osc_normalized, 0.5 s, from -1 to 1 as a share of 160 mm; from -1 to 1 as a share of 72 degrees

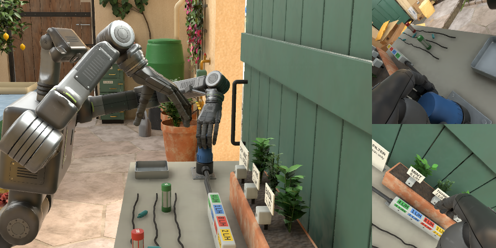R 395 -334 295, 0 0 -100, 100 0 0, 96, tips 15 -12 123, 21 106 124, 4 106 125, -13 107 122, -28 104 102. L 553 113 114, 0 -1 -100, 39 92 -1, 44, tips 15 -17 124, 21 -76 125, 4 -76 125, -13 -75 122, -27 -77 109. Base. Camera 369 -1432 548, 8 97 -23, 100 -8 0

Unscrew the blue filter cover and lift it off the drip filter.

[-0.003, 0.004, 0.002, 0.000, 0.000, 0.000, -1.00, 0.000, 0.000, 0.000, 0.000, 0.000, 0.000, 0.000, 0.000, 0.000, 0.000, 0.000, 0.000, 0.000, 0.000, 0.000, -0.003, -0.003, 0.003, 0.004, 0.005, 0.485, 0.46, 0.015, -0.170, -0.043, 0.001, 0.082, -0.017, 0.000, 0.037, -0.010, 0.000, 0.008, 0.000, 0.000, 0.014, 0.000, 0.000, 0.000, 0.000]
